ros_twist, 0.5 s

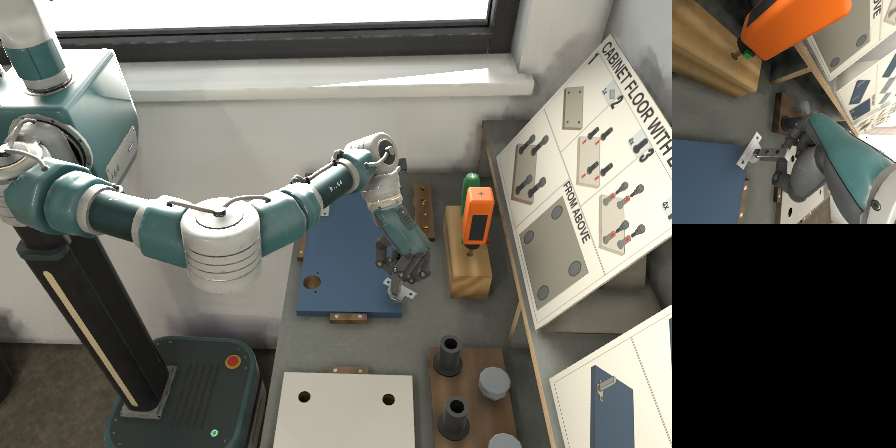R 610 -109 108, -26 -34 -90, 88 -47 -8, 5, tips 18 32 107, 18 60 108, 6 45 62, -10 43 55, -22 42 51. Base. Camera 608 -721 851, -11 70 -70, 99 10 -6

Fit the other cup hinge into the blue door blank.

twist: {linear: {x: -0.122, y: 0.031, z: 0.002}, angular: {x: 0.05, y: 0.04, z: -0.69}}
gripper: {position: 0.000}
thumb: {thumb_x: 0.000, thumb_y: 0.000, thumb_z: 0.000}
index: {index_x: 0.000, index_y: 0.000, index_z: 0.000}
middle: {middle_x: 0.000, middle_y: 0.000, middle_z: 0.000}
ring: {ring_x: 0.000, ring_y: 0.000, ring_z: 0.000}
little: {little_x: 0.000, little_y: 0.000, little_z: 0.000}
cmd_vel: {linear: {x: 0.000, y: 0.000}, angular: {z: 0.000}}
